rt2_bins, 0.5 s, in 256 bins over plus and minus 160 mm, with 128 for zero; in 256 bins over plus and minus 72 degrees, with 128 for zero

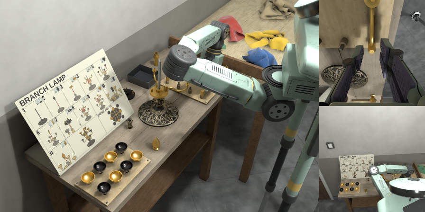R 489 -243 64, 10 24 -96, -93 36 0, 29. Base. Camera 404 1016 981, 17 -75 -64, -97 -24 2

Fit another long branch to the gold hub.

0 130 132 112 128 128 128 193 128 128 128
